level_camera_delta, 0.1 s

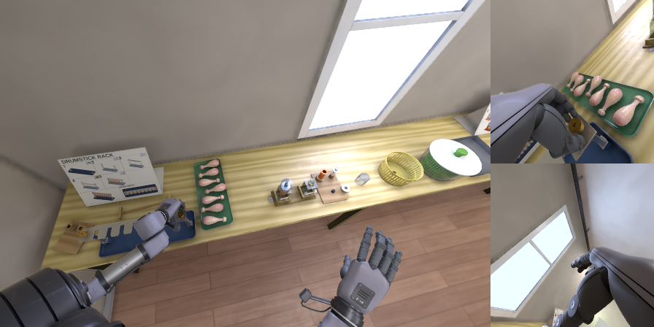R 296 524 78, 53 45 71, 25 -89 38, 96, tips 15 -12 123, 26 105 124, 5 106 125, -16 106 122, -40 102 103. L -298 845 265, 1 100 -1, -12 -1 -99, 32, tips 15 -23 124, 23 -70 125, 5 -70 126, -11 -40 66, -27 -38 60. Base. Camera 1043, 0 84 54, 100 0 0

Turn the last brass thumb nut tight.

R500500500500500500500i500500500r500500500 L500500500501445501499t500500500i500501500m500500500r500500499l500500499 B500500500
